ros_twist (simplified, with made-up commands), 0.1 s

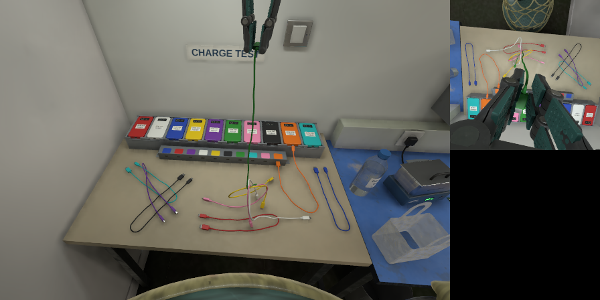R 544 -160 1354, -11 5 -99, 46 89 -1, 14. Base. Camera 133 -17 1495, 70 -14 -71, -19 -98 0

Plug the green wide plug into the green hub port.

twist: {linear: {x: -0.007, y: 0.001, z: 0.058}, angular: {x: 0.00, y: 0.00, z: 0.00}}
gripper: {position: 0.000}
cmd_vel: {linear: {x: 0.000, y: 0.000}, angular: {z: 0.00}}
